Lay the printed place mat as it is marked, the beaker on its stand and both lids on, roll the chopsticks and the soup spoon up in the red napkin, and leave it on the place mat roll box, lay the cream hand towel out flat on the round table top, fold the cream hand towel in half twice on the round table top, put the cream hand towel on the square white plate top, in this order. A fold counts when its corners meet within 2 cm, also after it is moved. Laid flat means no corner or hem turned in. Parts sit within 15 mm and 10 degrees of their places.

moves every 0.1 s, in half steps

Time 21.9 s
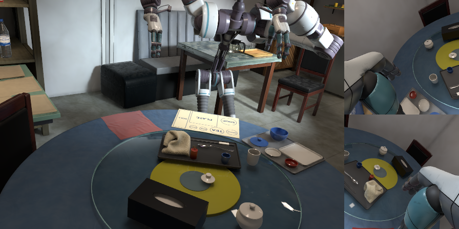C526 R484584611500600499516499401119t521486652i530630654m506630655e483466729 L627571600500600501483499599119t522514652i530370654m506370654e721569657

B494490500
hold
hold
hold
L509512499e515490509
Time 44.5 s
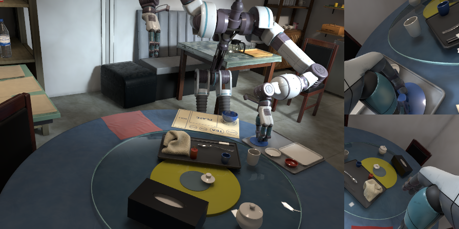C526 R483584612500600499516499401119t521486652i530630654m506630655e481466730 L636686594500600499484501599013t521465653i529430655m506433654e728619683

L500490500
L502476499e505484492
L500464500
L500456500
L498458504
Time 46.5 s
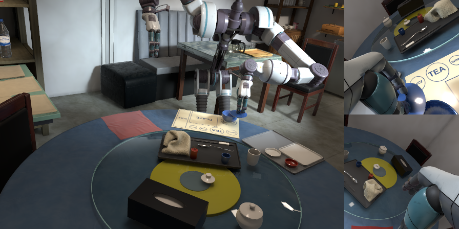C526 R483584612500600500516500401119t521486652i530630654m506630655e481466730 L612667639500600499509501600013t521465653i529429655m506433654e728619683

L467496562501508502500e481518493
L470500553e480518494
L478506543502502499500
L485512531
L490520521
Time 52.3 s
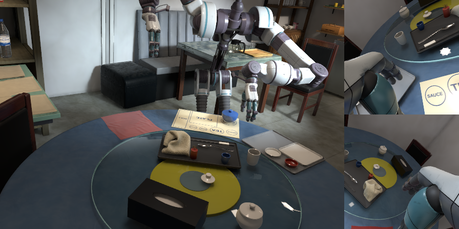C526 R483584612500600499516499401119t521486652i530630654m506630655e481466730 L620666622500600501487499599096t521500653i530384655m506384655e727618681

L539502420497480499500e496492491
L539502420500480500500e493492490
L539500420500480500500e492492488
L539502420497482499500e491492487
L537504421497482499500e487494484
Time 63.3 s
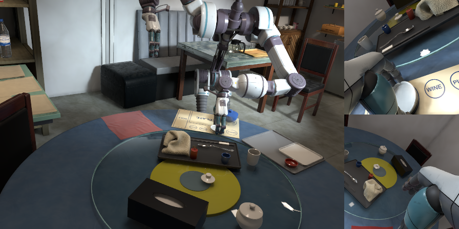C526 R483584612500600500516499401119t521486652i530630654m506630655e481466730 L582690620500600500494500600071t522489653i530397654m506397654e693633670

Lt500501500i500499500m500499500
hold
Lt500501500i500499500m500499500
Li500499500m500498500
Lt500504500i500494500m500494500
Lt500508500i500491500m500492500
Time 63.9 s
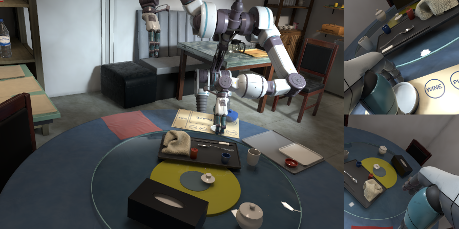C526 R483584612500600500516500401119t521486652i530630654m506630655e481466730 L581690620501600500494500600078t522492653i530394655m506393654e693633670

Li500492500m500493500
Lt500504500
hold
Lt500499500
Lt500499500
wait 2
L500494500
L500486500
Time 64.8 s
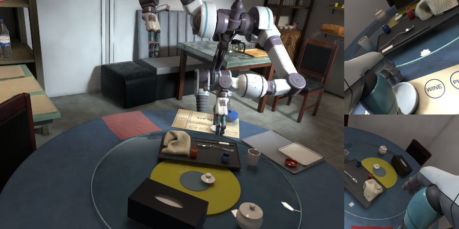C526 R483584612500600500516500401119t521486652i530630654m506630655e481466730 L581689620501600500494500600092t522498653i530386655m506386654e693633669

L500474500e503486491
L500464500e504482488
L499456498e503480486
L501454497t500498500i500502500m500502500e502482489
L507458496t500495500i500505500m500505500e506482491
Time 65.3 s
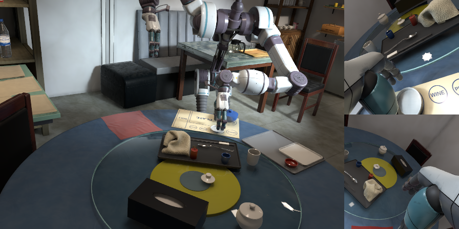C526 R483584612500600500516499401119t521486652i530630654m506630655e481466730 L581680620500600500494500600091t522498653i530387655m506387654e693629667

L517462489500498500500i500505500m500505500e514482493
L534472475500496500500t500495500i500505500m500505500e527482497
L551480462500494500500t500498500i500502500m500501500e537480502
L564490451500492500500t500494500i500504500m500502500e546480508
L570492447501492502500t500498500i500501500m500501500e548480512
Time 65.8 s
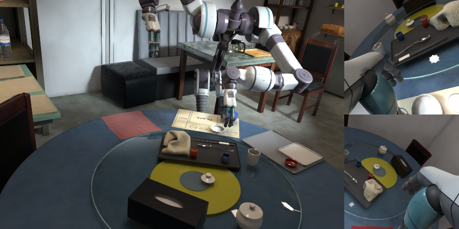C526 R483584612500600499516499401119t521486652i530630654m506630655e481466730 L591674613500600500490500599078t522492653i530393655m506392654e700624667

L573494447501492502500t500496500i500503500m500502500e549480513
L572492449500492500500t500501500i500499500m500501500e546480513
L572492449500492500500e542480513
L570492447500492500500m500499500e539480513
L572494446500492500500e538480514
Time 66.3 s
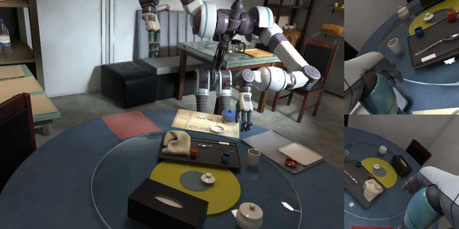C526 R483584612500600499516499401119t521486652i530630654m506630655e481466730 L609672600500600500483499599076t522490653i530394655m506394654e712619670

L572494446500492500500e536482512
L573492447498492501500e534482511
L573494447499492498500e531482511
L569492445499492498500e524482508
L567494442500490500500e519484504
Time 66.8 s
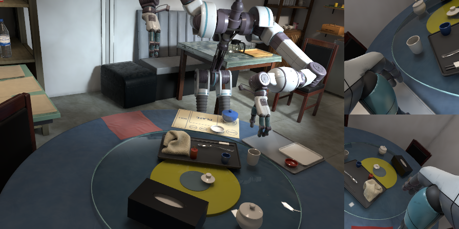C526 R483584612500600499516499401119t521486652i530630654m506630655e481466730 L628670586500600500476500597077t522490653i530393655m506393654e719614673

L561498439500490500500e513488501
L557498434498490501500e505488497
L554498429497490499500e497486492
L554500429499490498500e492488488
L551500428500490500500e488490486
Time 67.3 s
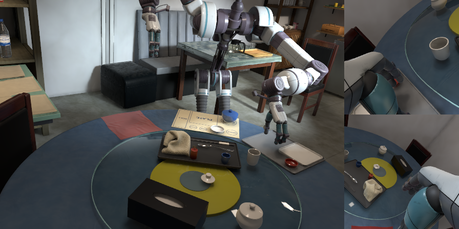C526 R483584612500600499516499401119t521486652i530630654m506630655e481466730 L642669569500600500468500595077t522490653i530393655m506393654e720611671

L551502428500488500500e487490484
L553500427497488499500e485488484
L552500430497490499500e482488483
L550502434497490499500e481490482
L543508441500490500500
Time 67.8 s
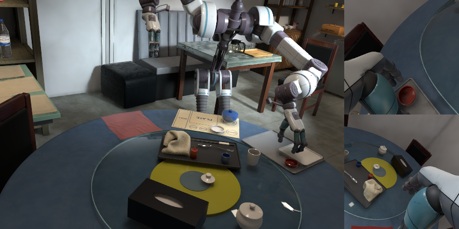C526 R483584612500600499516499401119t521486652i530630654m506630655e481466730 L656669551499600500459499591077t522490653i530393655m506393654e716608667

L531520456
L521526470497496499500
L508536487
L502538496
L498532501
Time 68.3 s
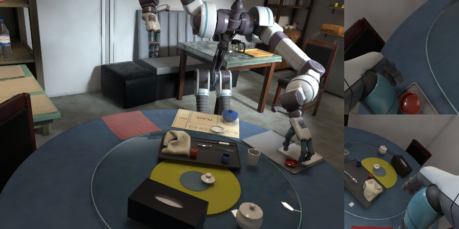C526 R483584612500600500516500401119t521486652i530630654m506630655e481466730 L661676544499600500456500590077t522490653i530393655m506393654e712610665

L501522502
L500510500
hold
hold
hold
L500504500
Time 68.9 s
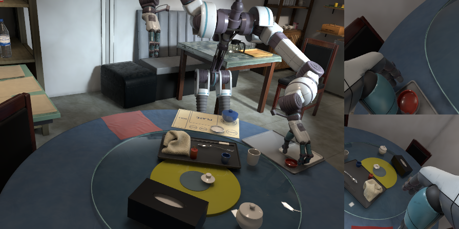C526 R483584612500600500516499401119t521486652i530630654m506630655e481466730 L661679544499600500456500590077t522490653i530393655m506393654e711612665

L500508500
L500514500
L500518500
L500524500502500499500
L500526500e493504497
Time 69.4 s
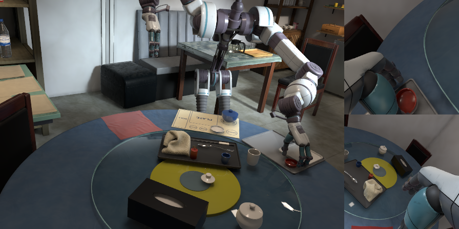C526 R483584612500600500516500401119t521486652i530630654m506630655e481466730 L661683544500600500456500590077t522490653i530393655m506393654e710614666

L498526501e494502499
L498522501
L500514500
L500510500
L502504499
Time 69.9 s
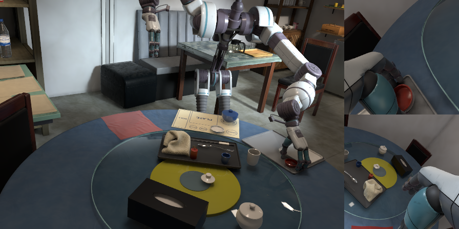C526 R483584612500600500516500401119t521486652i530630654m506630655e481466730 L661688544500600500456500590077t522490653i530393655m506393654e709615665

hold
hold
Lt500497500i500504500m500503500
Lt500495500i500505500m500505500
Li500505500m500505500
Lt499496500i500505500m500505500
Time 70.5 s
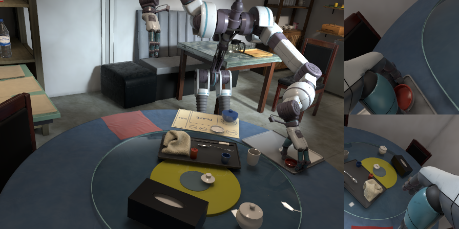C526 R483584612500600500516500401119t521486652i530630654m506630655e481466730 L661688544500600500456500590068t522487653i530398654m506398654e709615666

Lt499496500i500505500m500505500
Lt500496500i500505500m500505500
Lt500496500i500505500m500505500
Lt500496500i500505500m500505500
Lt500496500i500505500m500505500
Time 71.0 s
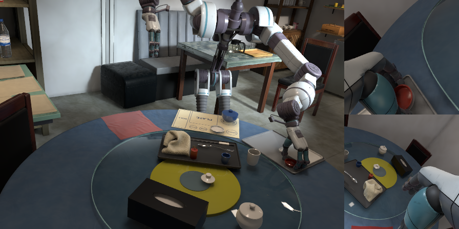C526 R483584612500600500516499401119t521486652i530630654m506630655e481466730 L661688544500600500456500590056t521482653i530406655m506406655e709615665

Lt500500499i500501500m499500500
Lt500494500i500503500m500501500
Lt501488499i500506499m500502499
Lt501485499i500508499m500504499
hold
Lt501485498i500510499m500506499
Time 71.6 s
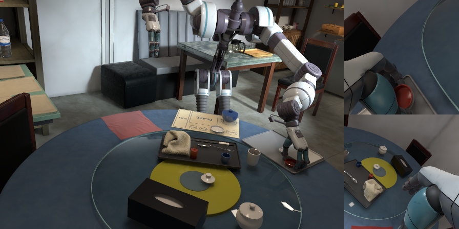C526 R483584612500600500516499401119t521486652i530630654m506630655e481466730 L661688544500600500456500590054t521480653i530406655m505406654e709615665

hold
hold
L500496500
L500490500
L500478500
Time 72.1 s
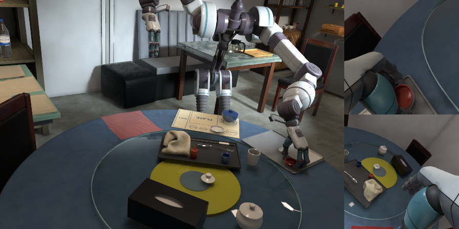C526 R483584612500600500516500401119t521486652i530630654m506630655e481466730 L661687544500600500456500590053t522480653i531406655m505406655e709614665

L500470500
L500464500
L498464501
L494464506
L490468514500502500500
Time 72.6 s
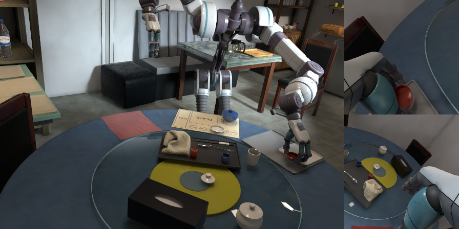C526 R483584612500600500516500401119t521486652i530630654m506630655e481466730 L660678545500600500456500590053t522480653i531406655m505406655e711612665

L476478530500506500500e519490507
L466488543502510499500
L455494556500512500500
L449498564500512500500
L448500567500512500500e521510517
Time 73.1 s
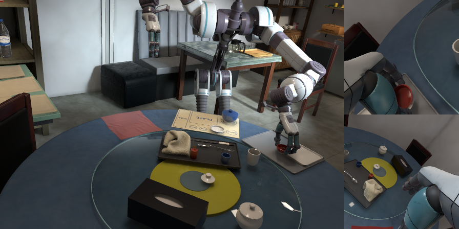C526 R483584612500600500516500401119t521486652i530630654m506630655e481466730 L651676556500600500463501593053t522480653i531406655m505406655e716612669

L447500568503514501500e517506515
L448500567503514501500e514506515
L448500567501514502500e512508514
L446502567500514500500e509510511
L446500567502514499500e507512510
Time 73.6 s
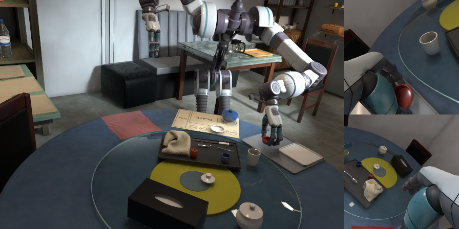C526 R483584612500600500516500401119t521486652i530630654m506630655e481466730 L636676575501600499476501597053t522480653i531406655m505406655e720614673

L447500568503512501500e503510508
L448500567501512502500e503510508
L448502567501514502500e500510507
L448500567502514499500e497512507
L447498565502514499500e495510503
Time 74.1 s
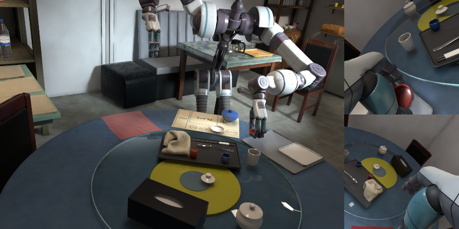C526 R483584612500600499516499401119t521486652i530630654m506630655e481466730 L623675592501600500487500599053t522480653i531406655m505406655e720617675

L446502567501514502500e492512503
L447502568501512502500e491514501
L447498568500512500500e488512500
L447500568502514499500e486514497
L448500563502514499500e484512498
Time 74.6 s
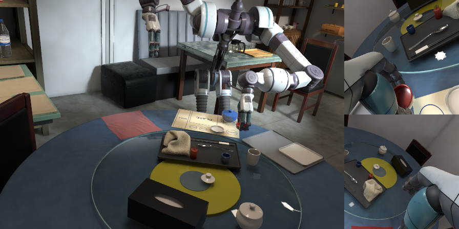C526 R483584612500600500516500401119t521486652i530630654m506630655e481466730 L609676609501600500499500600053t522480653i531406655m505406655e718620675

L455508556503512501500e484516498
L465512542501508502500e488514500
L480526528t500486498i499510498m501506499e492516505
L490530511500502500500e494514506
L498534504
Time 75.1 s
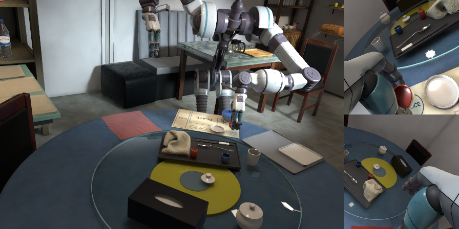C526 R483584612500600499516499401119t521486652i530630654m506630655e481466730 L603681617500600500504500600053t522480653i530407655m506407655e715624676

L499534503
L499524498
L500516500
L500508500
hold
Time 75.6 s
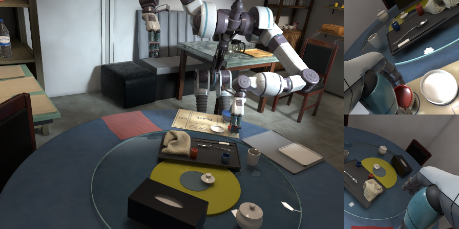C526 R483584612500600500516499401119t521486652i530630654m506630655e481466730 L603686617500600500504500600053t521481653i530407655m506407655e714627677

hold
L500500500
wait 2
L500502500
L499504503
L499506506
L499508506
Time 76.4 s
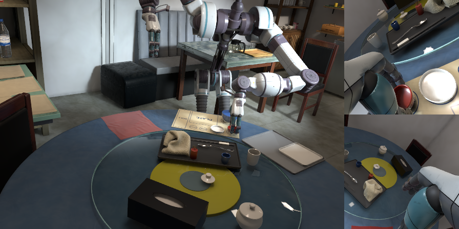C526 R483584612500600500516500401119t521486652i530630654m506630655e481466730 L603687618500600500504500600053t521481653i530407655m506407655e714628678

L498508504
L498508504
L498506504
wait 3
Lt500492499i499505499m500503499
Lt500501500i500501500m500501500
Li500499500m500499500
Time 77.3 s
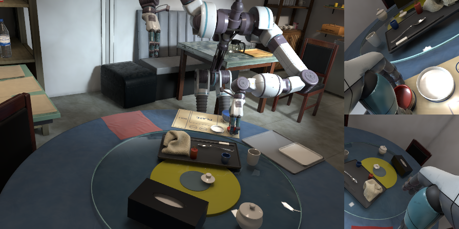C526 R483584612500600500516499401119t521486652i530630654m506630655e481466730 L602689618500600500504500600055t521482653i530407655m505407655e714629678

hold
Lt500499500i500499500m500498500
Lt500501500i500499500
Lt500504500i500494500m500495500
Lt500508500i500490500m500491500
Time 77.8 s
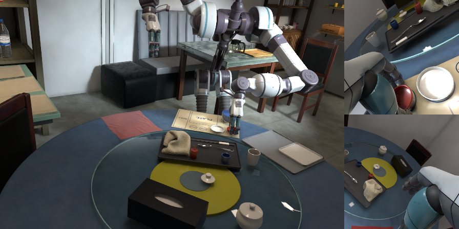C526 R483584612500600500516499401119t521486652i530630654m506630655e481466730 L602688618500600500504500600060t521484653i530403655m505404655e714629678

Li500491500m500491500
Lt500503500
hold
hold
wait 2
L500494500
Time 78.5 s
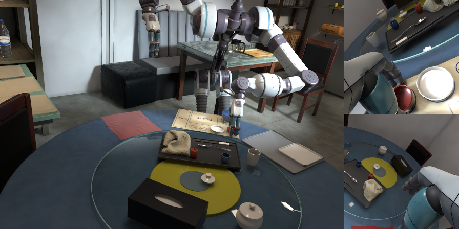C526 R483584612500600500516500401119t521486652i530630654m506630655e481466730 L602688618500600500504500600074t521490653i530395655m505395655e714629678

L500486500
L500472500e503484491
L500462500e504478488
L500454500e506478487
L502454499t500501500i500499500m500498500e505482490
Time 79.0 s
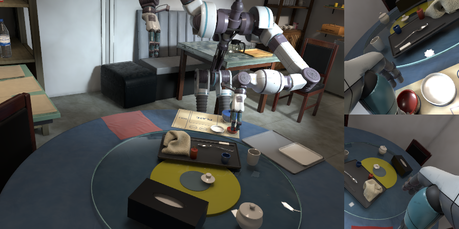C526 R483584612500600500516500401119t521486652i530630654m506630655e481466730 L602680618500600500504500600074t521490653i530395655m505395655e715625676

L510458493500498500500t500505500i500495500m500495500e509482492
L523462485500494500500t500508500i500492500m500492500
L543474474500490500500t500510500i499490500m500490500
L562486464500486500500t500511500i499489500m500489500
L576494455500484500500t500511500i500490500m500489500e540480517
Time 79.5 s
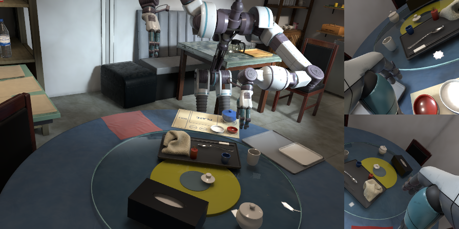C526 R483584612500600499516499401119t521486652i530630654m506630655e481466730 L612673613500600500496500600102t521503653i530381655m505381655e720621677

L579496453500484500500t500511499i500490499m501489499e538478518
L581496452500482500500t500509498i500493499m501490499e535480518
L579498453500482500500i500495499m500494500e534484519
L579498453500482500500e530484516
L581496452499482498500i500499500e528484517
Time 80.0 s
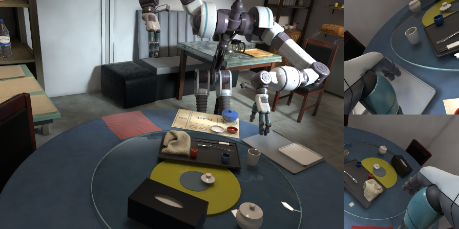C526 R483584612500600499516499401119t521486652i530630654m506630655e481466730 L633672601500600500481500598119t521514652i530371653m506370655e729616681

L579494453499482498500e526484514
L579496453500482500500e523486514
L579498453500482500500e522486512
L581496452500482500500e519486511
L579496453499482498500e517488511
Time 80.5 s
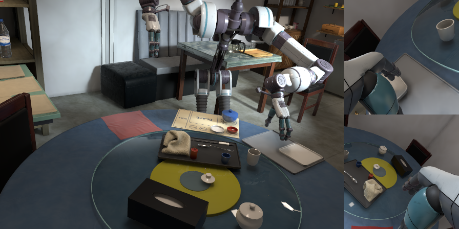C526 R483584612500600499516499401119t521486652i530630654m506630655e481466730 L653671589500600501466499594119t521514652i530371654m506370655e734612685

L578496454499484498500e514488507
L579496453499484498500e513486506
L581498452500482500500e512488504
L580494450498482501500e508488502
L576498455498482501500e506490501
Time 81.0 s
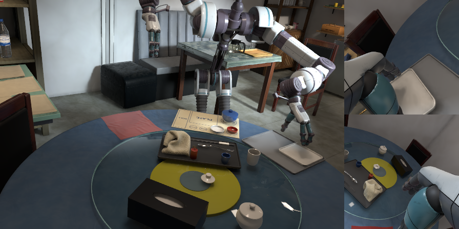C526 R483584612500600499516499401119t521486652i530630654m506630655e481466730 L673670577499600501452499588119t521514652i530371654m506370655e738609686

L568502461499484498500
L556512468499488498500
L535526480499492498500
L517534489
L503530498
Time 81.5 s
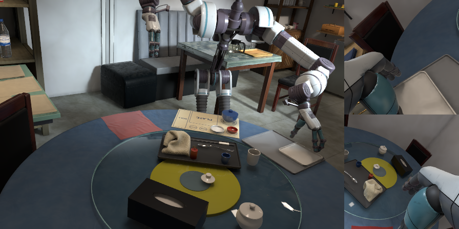C526 R483584612500600500516500401119t521486652i530630654m506630655e481466730 L683675571500600500445500583119t521514652i530371654m506370655e737610686

L500522500
hold
L498504501
hold
hold
hold
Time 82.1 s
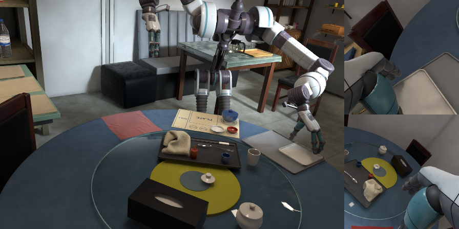C526 R483584612500600500516499401119t521486652i530630654m506630655e481466730 L683677571500600500445500583119t521514652i530371654m506370655e737611686

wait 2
Li500498499
Lt501507497i500490495m500495497
Lt501518491i500482490m500485491
Lt502526484i500472480m500481487
Lt500522483i500480483m500476481
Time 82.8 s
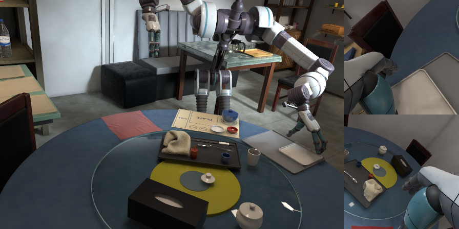C526 R483584612500600500516500401119t521486652i530630654m506630655e481466730 L683677571500600500445500583119t523535640i530350642m505353644e737611686

Lt498513487i500486485m500484486
Lt498505493i500493492m500490491
Lt499502497
hold
L500504500
L499512498
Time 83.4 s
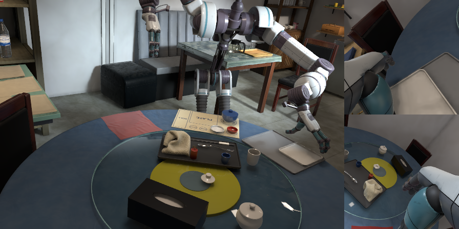C526 R483584612500600500516499401119t521486652i530630654m506630655e481466730 L683677571500600500445500583119t521545630i530340631m505339632e737611686

L499524498
L499534498e493508497
L499542498500498500500
L501542497
L499542498
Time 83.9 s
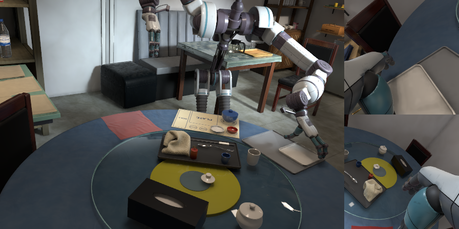C526 R483584612500600500516499401119t521486652i530630654m506630655e481466730 L683685571500600500444500583119t521545630i530340631m505339632e734614686

L500534500500498500500
L498530501
L500524500
L500518500
L500514500
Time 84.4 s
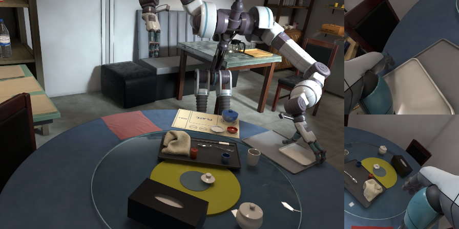C526 R483584612500600500516499401119t521486652i530630654m506630655e481466730 L683693570500600500444500583119t521545630i530340631m505339632e732618686

L500510500
hold
hold
hold
L498500504
L494500506
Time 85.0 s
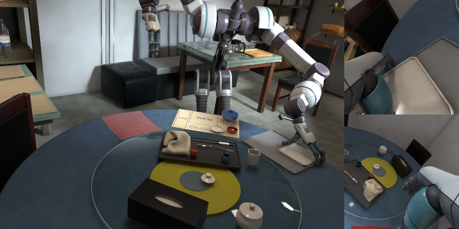C526 R483584612500600500516499401119t521486652i530630654m506630655e481466730 L683694570500600500444500583119t521545630i530340631m505339632e732618686

L492500510e506496501
L492500513e507496503
L491500515e506498506
L489498517
L489500517
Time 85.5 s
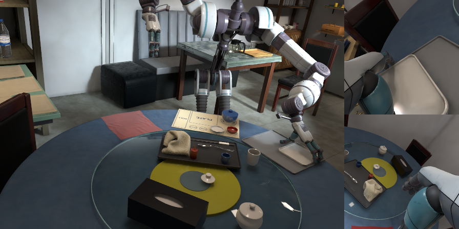C526 R483584612500600499516499401119t521486652i530630654m506630655e481466730 L681694574500600500444500583119t521545630i530340630m505339631e733618687

L488504515m501501500
L490504511
L492504510m501502501
Lm500502501
hold
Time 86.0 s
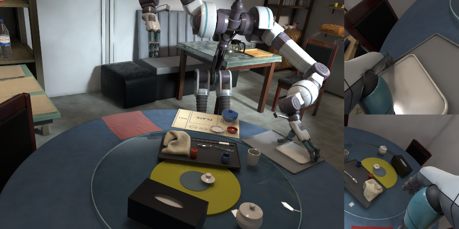C526 R483584612500600500516500401119t521486652i530630654m506630655e481466730 L679694577500600500444500583119t521545630i530339630m506339631e734619688

Li500502501
Lm500502501
hold
Lt500496503m500501500
Lt500494504i500500501m499500500
hold
Lt500496504i500501500
